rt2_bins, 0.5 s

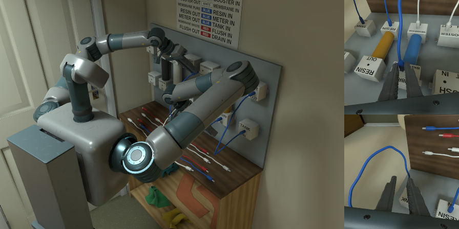R 534 -242 276, 36 -59 -72, 52 77 -37, 25. L 723 -20 455, 53 -46 -71, 27 89 -38, 14. Base. Camera -459 -746 1042, 69 50 -52, 58 -81 -2

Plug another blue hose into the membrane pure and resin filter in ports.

0 103 120 128 129 128 112 206 141 112 119 128 128 128 254 128 128 128
